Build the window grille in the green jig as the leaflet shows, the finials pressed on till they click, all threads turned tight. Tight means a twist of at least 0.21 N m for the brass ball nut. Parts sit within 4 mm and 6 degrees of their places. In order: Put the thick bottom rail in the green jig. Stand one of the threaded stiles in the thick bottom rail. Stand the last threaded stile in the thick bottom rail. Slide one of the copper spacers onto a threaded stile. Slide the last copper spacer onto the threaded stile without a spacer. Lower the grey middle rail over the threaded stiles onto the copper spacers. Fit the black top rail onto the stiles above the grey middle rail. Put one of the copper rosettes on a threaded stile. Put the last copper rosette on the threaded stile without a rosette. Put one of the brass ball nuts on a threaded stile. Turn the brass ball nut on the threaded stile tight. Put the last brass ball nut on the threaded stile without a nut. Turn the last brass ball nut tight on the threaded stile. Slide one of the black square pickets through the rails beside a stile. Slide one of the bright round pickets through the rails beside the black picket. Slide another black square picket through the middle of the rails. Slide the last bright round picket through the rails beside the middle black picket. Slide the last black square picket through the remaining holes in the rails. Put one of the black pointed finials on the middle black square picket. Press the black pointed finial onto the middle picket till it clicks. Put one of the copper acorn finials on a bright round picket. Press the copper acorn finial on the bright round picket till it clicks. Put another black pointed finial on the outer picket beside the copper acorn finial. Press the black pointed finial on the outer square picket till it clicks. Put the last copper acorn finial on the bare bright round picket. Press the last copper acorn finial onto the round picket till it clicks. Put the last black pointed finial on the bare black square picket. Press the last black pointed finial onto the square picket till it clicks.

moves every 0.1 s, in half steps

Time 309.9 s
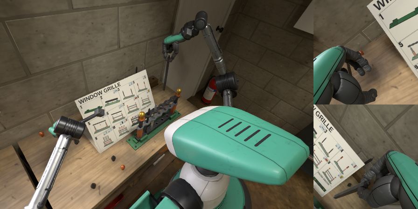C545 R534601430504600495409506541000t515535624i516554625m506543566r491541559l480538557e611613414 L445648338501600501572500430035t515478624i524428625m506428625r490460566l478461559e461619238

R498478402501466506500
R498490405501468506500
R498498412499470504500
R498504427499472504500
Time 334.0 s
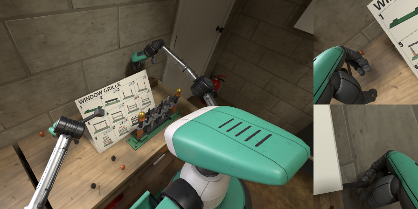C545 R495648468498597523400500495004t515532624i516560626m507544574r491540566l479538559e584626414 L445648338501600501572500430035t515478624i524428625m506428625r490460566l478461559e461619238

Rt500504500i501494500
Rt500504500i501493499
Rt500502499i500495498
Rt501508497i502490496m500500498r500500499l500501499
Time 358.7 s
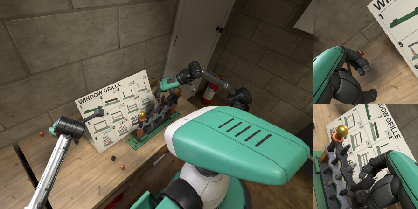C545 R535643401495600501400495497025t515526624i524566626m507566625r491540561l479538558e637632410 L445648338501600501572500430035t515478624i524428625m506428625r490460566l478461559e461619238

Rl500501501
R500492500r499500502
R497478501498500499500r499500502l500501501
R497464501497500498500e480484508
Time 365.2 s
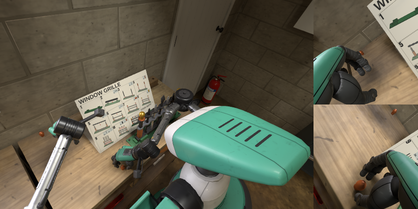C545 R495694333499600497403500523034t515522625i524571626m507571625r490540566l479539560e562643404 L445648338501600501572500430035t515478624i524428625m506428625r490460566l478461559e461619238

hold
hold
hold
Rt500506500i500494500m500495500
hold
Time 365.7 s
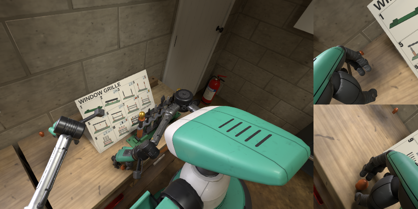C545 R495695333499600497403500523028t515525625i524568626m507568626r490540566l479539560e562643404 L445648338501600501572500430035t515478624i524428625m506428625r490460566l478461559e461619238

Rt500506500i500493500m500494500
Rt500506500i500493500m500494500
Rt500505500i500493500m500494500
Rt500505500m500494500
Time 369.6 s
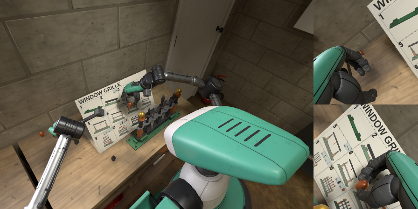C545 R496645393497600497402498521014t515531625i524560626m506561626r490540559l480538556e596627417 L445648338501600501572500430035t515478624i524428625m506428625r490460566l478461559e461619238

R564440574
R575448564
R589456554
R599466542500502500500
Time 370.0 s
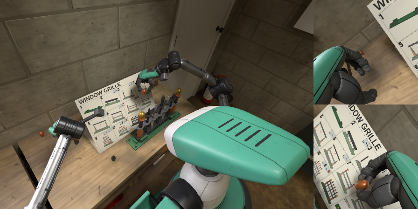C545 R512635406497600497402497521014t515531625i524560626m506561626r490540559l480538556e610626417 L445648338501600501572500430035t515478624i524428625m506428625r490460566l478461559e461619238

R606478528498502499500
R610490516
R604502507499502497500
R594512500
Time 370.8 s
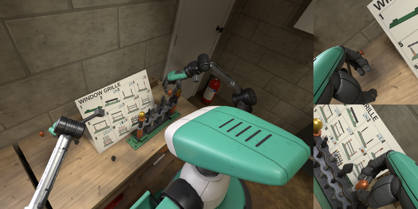C545 R543636409497600497403498523014t515531625i524560626m506561626r490540559l480538556e641630407 L445648338501600501572500430035t515478624i524428625m506428625r490460566l478461559e461619238

R500500500
R500500500498500499500
R500500500
hold
R500502500
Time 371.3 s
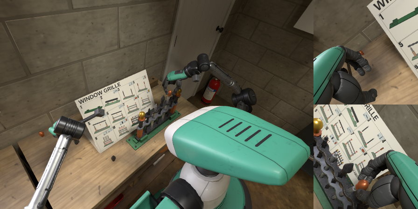C545 R543636409498600496403499523014t515531625i524560626m506561626r490540559l480538556e641630408 L445648338501600501572500430035t515478624i524428625m506428625r490460566l478461559e461619238

R500506500501500503500
R500508500
R502508501
R502508501
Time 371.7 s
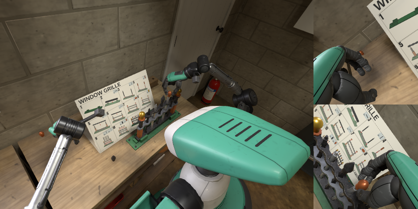C545 R543637409497600496403498523014t515531625i524560626m506561626r490540559l480538556e642630407 L445648338501600501572500430035t515478624i524428625m506428625r490460566l478461559e461619238

R500506500
R500504500
R500504500
R500504500
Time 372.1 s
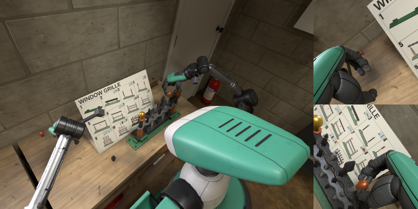C545 R543639409497600496403498523014t515531625i524560626m506561626r490540559l480538556e643631406 L445648338501600501572500430035t515478624i524428625m506428625r490460566l478461559e461619238

R501504498
R501506498
R500506500
R500506500
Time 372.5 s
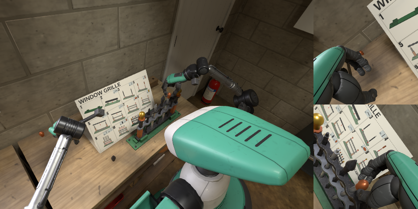C545 R543640409497600496403498523014t515531625i524560626m506561626r490540559l480538556e643631406 L445648338501600501572500430035t515478624i524428625m506428625r490460566l478461559e461619238

R500506500
hold
hold
Rt501509497i499494498m500496498l500499501
Rt500503499i500498499m500499499
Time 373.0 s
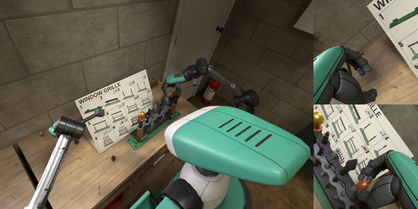C545 R543641409497600496403498523015t514531624i524560626m506560625r490540559l479538556e644631406 L445648338501600501572500430035t515478624i524428625m506428625r490460566l478461559e461619238

Rt500499500i500501500m500501500l500501500
Rt500499500i500502500m500502500l500501500
Rt500498500i500502500m500502500
Rt500498500i500502500m500503500l501500500
Rt500497500i500503500m500504500l501500500
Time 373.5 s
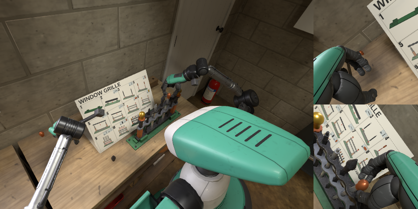C545 R543641409497600496403498523021t514528624i525563626m506564625r490540559l479539556e644631406 L445648338501600501572500430035t515478624i524428625m506428625r490460566l478461559e461619238

Rt500499500i499504500m500503500r500500502l501500501
Rt501500500r500499503l500500502
Ri499501500r500498503
R501498498r500500502
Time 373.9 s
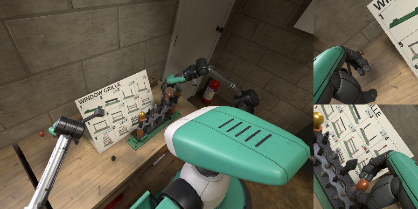C545 R543641409497600496403498523024t515527624i524566626m506566625r490539562l479538558e644631406 L445648338501600501572500430035t515478624i524428625m506428625r490460566l478461559e461619238

R501488498r500500502l500500501
R503476499r500500502l500500501
R503470499503500499500r500500502l500500501
R501472498
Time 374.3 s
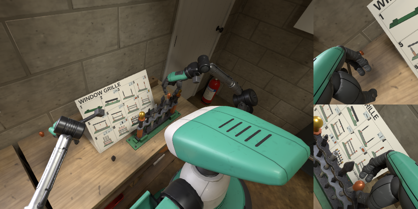C545 R543636409497600497403498523024t515527624i523566626m506566625r490539564l478538559e642630407 L445648338501600501572500430035t515478624i524428625m506428625r490460566l478461559e461619238

Rr500501501
R500494500r500501501
Rr500501501
Rr500500501
Rt500503500i500496500m500497500
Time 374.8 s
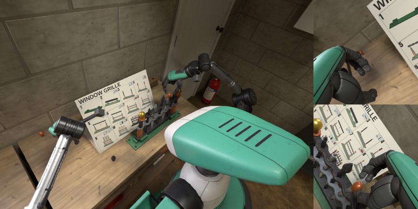C545 R543635409497600497403498523024t515527624i523566626m506566625r490540565l478539559e641630407 L445648338501600501572500430035t515478624i524428625m506428625r490460566l478461559e461619238

Rt500505500i500494500m500495500
Rt500505500i500494500m500495500
Rt500505500i500493500m500495500
Rt500505500m500495500
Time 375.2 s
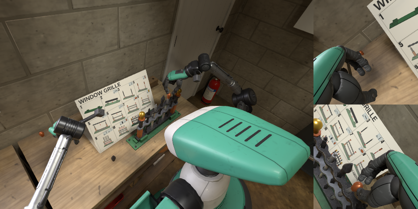C545 R543635409497600497403498523012t515533625i524559626m506561625r490540566l478539559e641630407 L445648338501600501572500430035t515478624i524428625m506428625r490460566l478461559e461619238

Rt500505500m500495500
Rt500505499i500496499m500497499
Rt501514495i499493497m499493497r500501498l501501499
Rt500501500i500500499m500499500r500501500l500501501
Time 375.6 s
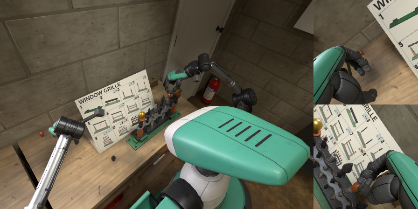C545 R543635409497600497403498523000t515543622i523552624m506553624r490540565l479539559e641630407 L445648338501600501572500430035t515478624i524428625m506428625r490460566l478461559e461619238

R500504500501500498500i500503501m500501501r500500501l500500501
R500510500
R500514500
R500514500t500499500
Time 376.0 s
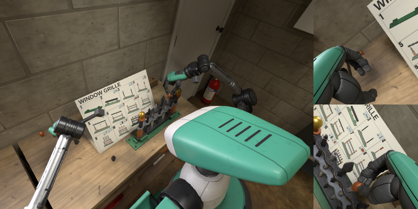C545 R543636409497600498403498523002t515539624i523556626m506556625r490540566l478539560e642630407 L445648338501600501572500430035t515478624i524428625m506428625r490460566l478461559e461619238

R500516500498500499500
R500522500t500499500
R502524501
R502526501t500499501
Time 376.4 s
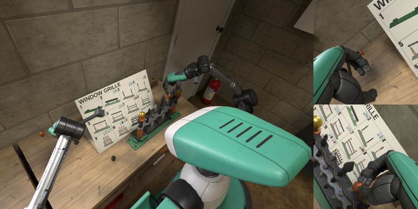C545 R543637409497600498403497523003t515538624i523556626m506556625r490540566l478539560e642631407 L445648338501600501572500430035t515478624i524428625m506428625r490460566l478461559e461619238

Ri501500499
Rt499498501
R500526500
Ri500499500m501498500
Rt500502499i499499499m500498499
Rt500506498i499497499m500496498r500500498l500501498
R500520500t500504499i499498500m500497499l500500498
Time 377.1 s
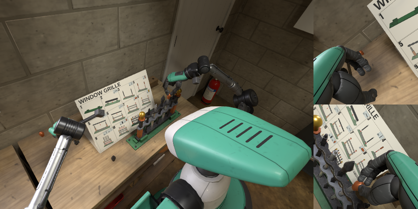C545 R543637409497600498403497523003t515540623i524557625m506558625r491540565l478539559e643631407 L445648338501600501572500430035t515478624i524428625m506428625r490460566l478461559e461619238

R498496503t500501500i500499500m500499500r500500499l501500500
R497472515t500499501i501500500m500500501r500500501l500500501e481488514
R498470547499502497500t500498501i500501500m500501500r500500502e479488513
R498484575499502497500t500493500i500506500m500506500l500500501e481492511
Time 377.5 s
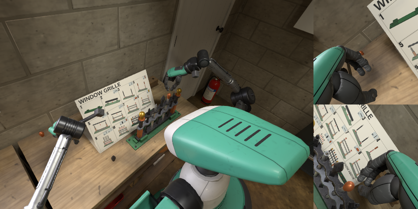C545 R543633416499600497403500524004t515538624i524557625m506558626r491540566l478539559e639629408 L445648338501600501572500430035t515478624i524428625m506428625r490460566l478461559e461619238

R497516594499502497500t500487500i499511500m500511499
R494540599t500486500i500512500m500512500
R489562596
R484572588501500498500i500504500
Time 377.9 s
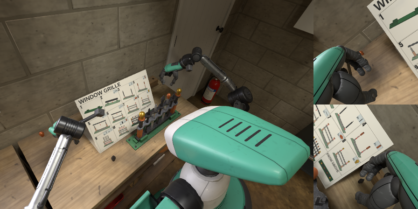C545 R541642436500600496403501524031t515524624i524570625m506570625r491540566l479539560e637631410 L445648338500600501572500430035t515478624i524428625m506428625r490460566l478461559e461619238

R476580580t500498500
R468584573
R462588564
R457590558502498501500
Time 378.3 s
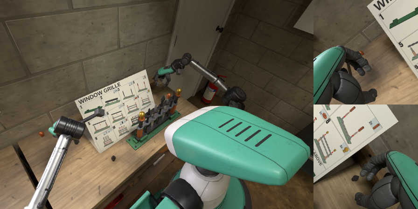C545 R534660451501600496403502524032t515523624i524570625m506571625r491540566l479539560e631635413 L445648338500600501572500430035t515478624i524428625m506428625r490460566l478461559e461619238

R451592549e459518514
R446592541502498501500
R446586531
R450578522501498503500
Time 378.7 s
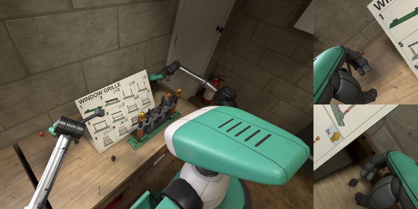C545 R523679459501600496403501523032t515523624i524570625m506571625r491540566l479539560e621639416 L445648338501600501572500430035t515478624i524428625m506428625r490460566l478461559e461619238

R462560513
R478544507
R492522502
R497508498
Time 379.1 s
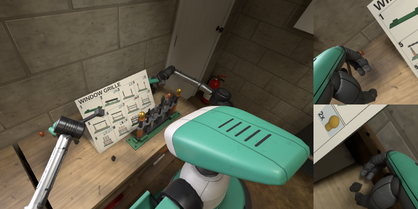C545 R519686460500600496402500522032t515523624i524570625m506571625r491540566l479539560e616643416 L445648338501600501572500430035t515478624i524428625m506428625r490460566l478461559e461619238

hold
hold
R501514503502502501500
R499530504
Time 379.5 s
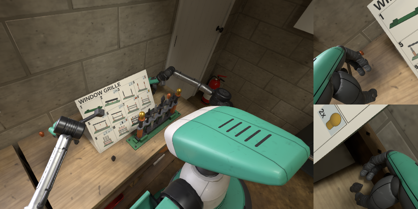C545 R519688461499600497403500523032t515523624i524570625m506571625r491540566l479539560e616643416 L445648338501600501572500430035t515478624i524428625m506428625r490460566l478461559e461619238

R499540502
R500540500
R500536500
R501530498
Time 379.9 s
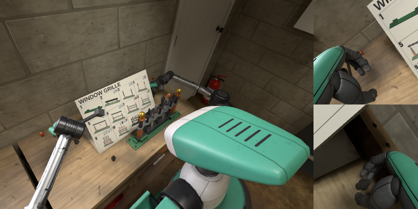C545 R519696461499600497403500523032t515523624i524570625m506571625r491540566l479539560e616646416 L445648338501600501572500430035t515478624i524428625m506428625r490460566l478461559e461619238

R501516498
hold
hold
Rt500504500i500496500m500495500
hold
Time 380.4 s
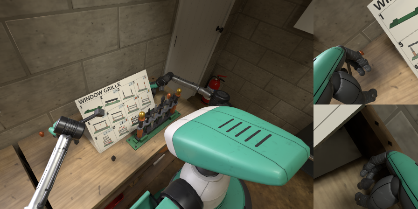C545 R519698461499600497403499523031t515524624i524570625m506570625r491540566l479539560e616646416 L445648338501600501572500430035t515478624i524428625m506428625r490460566l478461559e461619238

Rt500504500i500496500m500495500
Rt500504500i500496500m500495500
Ri500496500m500495500
Rt500503500i500496500m500495500
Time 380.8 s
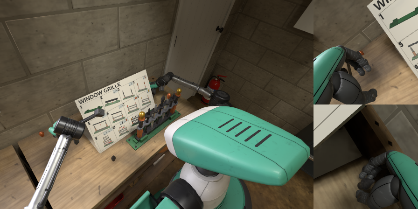C545 R519698461499600497403499523020t515529624i524564625m506563625r491540566l479539560e616646416 L445648338501600501572500430035t515478624i524428625m506428625r490460566l478461559e461619238

Rt500503500i500496500m500495500
Rt500504500i500496500m500495500
Rt500504500i500496500m500495500
Rt500504500i500496500m500495500
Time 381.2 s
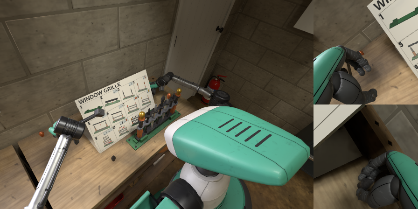C545 R519698461499600497403500523011t515532624i524559625m506558625r491540566l479539560e616646416 L445648338501600501572500430035t515478624i524428625m506428625r490460566l478461559e461619238

Rt500502500i500496500m500495500
Rt499500500i500495500m500501500
Rt500505499i499499500m500498499
Rt501514496i498496498m500495497r499500498l500500498
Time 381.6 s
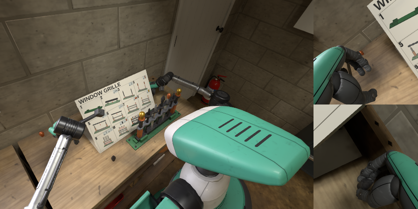C545 R519697461499600497403500523010t515532625i524556626m506556625r491540566l479539560e616646416 L445648338501600501572500430035t515478624i524428625m506428625r490460566l478461559e461619238

Rt502521493i498493497m499491496r500500497l501500497
Rt502522492i498490496m499490495
Rm499489495r500500497l501501497
Rr500500497
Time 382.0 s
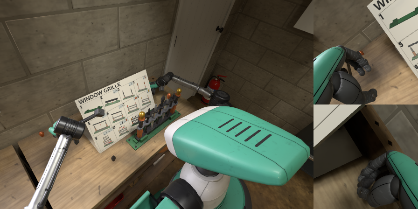C545 R519698461499600497403500523006t516535624i524557625m506555625r490540563l479539557e616646416 L445648338501600501572500430035t515478624i524428625m506428625r490460566l478461559e461619238

Rl500500498
Ri498490496r500500497l500500498
hold
Rl501499501
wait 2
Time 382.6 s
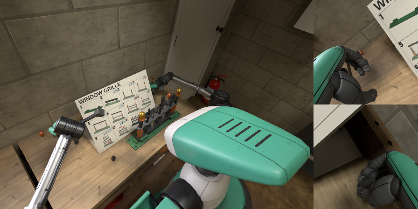C545 R519698461499600497403500523006t516535624i524556625m506555625r491540559l480538556e616646416 L445648338501600501572500430035t515478624i524428625m506428625r490460566l478461559e461619238

Rl501499502
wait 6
R506482499
R514460497500502500500e517480499
R530436491502508501500e536470497
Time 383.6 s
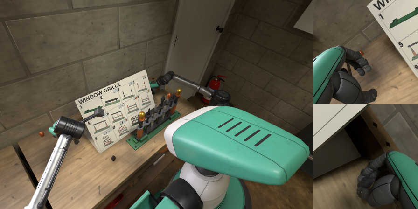C545 R520694461499600497403500524006t516535624i524556625m506555625r491540560l480538557e617645416 L445648338501600501572500430035t515478624i524428625m506428625r490460566l478461559e461619238

R544424481501514498500
R551412474501522498500
R550404468500528500500
R544398462500530500500
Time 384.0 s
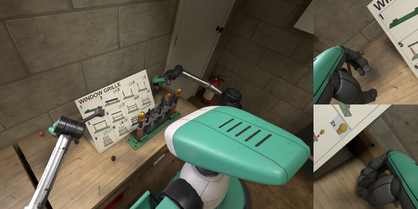C545 R530677456499600498407500537006t516535624i524556625m506555625r491540560l480538557e629638413 L445648338501600501572500430035t515478624i524428625m506428625r490460566l478461559e461619238

R536398457501532498500
R531398451501532498500
R528400444501534498500
R527402438500534500500
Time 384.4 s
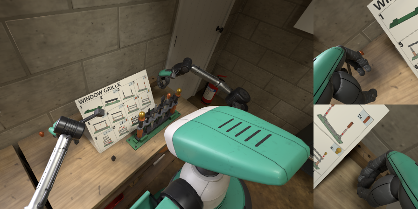C545 R537656446499600500418500558006t516535624i524556625m506555625r491540560l480538557e636634410 L445648338501600501572500430035t515478624i524428625m506428625r490460566l478461559e461619238

R527406431500534500500
R529416423501534498500
R532428416501534498500e499474502
R537450416503534499500
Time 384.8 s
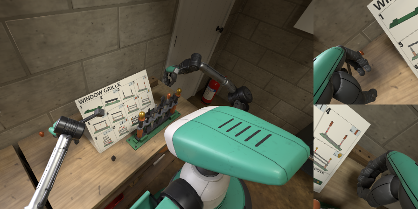C545 R543639430499600501435499576006t516535624i524556625m506555625r491540559l480538557e636630410 L445648338501600501572500430035t515478624i524428625m506428625r490460566l478461559e461619238

R541474424503530499500
R534500446501520498500
R522516467498510499500
R510516485498504499500
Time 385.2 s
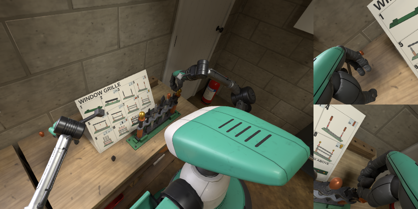C545 R550638419500600503448497585006t516535624i524556625m506555625r491540560l480538557e640629408 L445648338501600501572500430035t515478624i524428625m506428625r490460566l478461559e461619238

hold
hold
hold
R500500500
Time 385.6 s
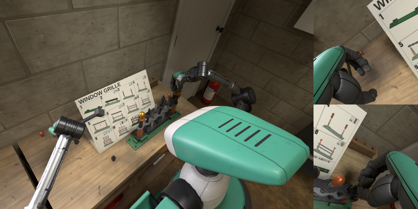C545 R551639418500600503448498585006t516535624i524556625m506555625r491540560l480538557e640629408 L445648338501600501572500430035t515478624i524428625m506428625r490460566l478461559e461619238

R501504498501500503500
R501506498
R502506497502500504500
R501504498
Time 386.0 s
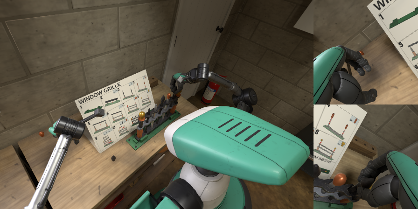C545 R551640418498600504448496585006t516535624i524556625m506555625r491540560l480538557e641629407 L445648338501600501572500430035t515478624i524428625m506428625r490460566l478461559e461619238

R501504498501500503500
R500504500
R500504500
R500504500
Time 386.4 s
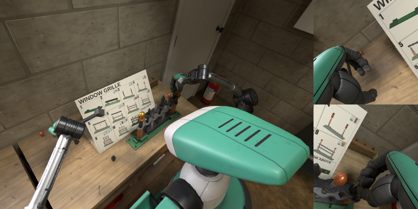C545 R551641418497600504448495585006t516535624i524556625m506555625r491540560l480538557e642630407 L445648338501600501572500430035t515478624i524428625m506428625r490460566l478461559e461619238

R501506498
R501506498
R500504500
R500504500
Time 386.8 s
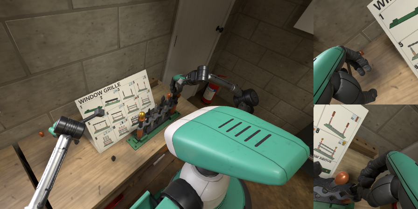C545 R551642418497600503448495585006t516535624i524556625m506555625r491540560l480538557e643630406 L445648338501600501572500430035t515478624i524428625m506428625r490460566l478461559e461619238

R500506500
R500504500
R500502500
hold
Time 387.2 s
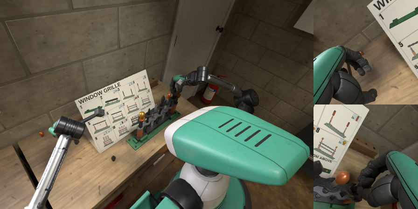C545 R551643418497600504448495585006t516535624i524556625m506555625r491540560l480538557e643630406 L445648338501600501572500430035t515478624i524428625m506428625r490460566l478461559e461619238

hold
Rt501510497i499495498m500495498l500499501
Rt500501500i500499500m500499500l500500501
Rt500499500i500501500m500501500l500501500
Rt500499500i500502500m500502500l500501500
Rt500499500i500502500m500502500
Rt500498500i500503500m500503500
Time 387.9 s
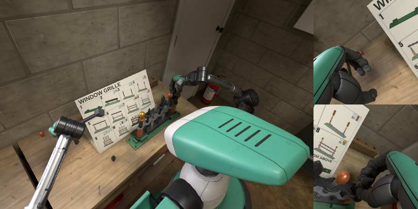C545 R551643418497600503448495585011t516532624i524559625m506557625r490540559l479538557e643630406 L445648338501600501572500430035t515478624i524428625m506428625r490460566l478461559e461619238

Rt500492500i500508500m500511500r500500502l500500501
Rt500493500r500500503
Rt499497500m500507500r500500504l500500502
Ri499502500m500501500r500501503
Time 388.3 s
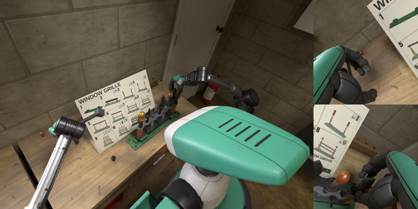C545 R551643418497600503448495585026t515526625i524566625m506567625r491540563l479538558e643630406 L445648338501600501572500430035t515478624i524428625m506428625r490460566l478461559e461619238

R500492500r499501503l500501501
R499478502498500499500r500500502l500501501
R499462502r500500502
R498452503497500501500
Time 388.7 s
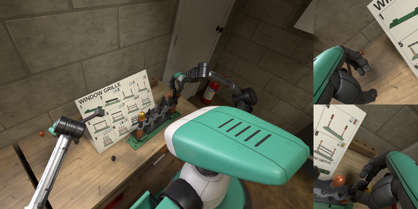C545 R551638418497600503448496585025t515527625i523567625m506567625r490540566l478539560e641629407 L445648338501600501572500430035t515478624i524428625m506428625r490460566l478461559e461619238

R497454505496500499500
R494464508496500499500
R493476514
R488484521497500501500
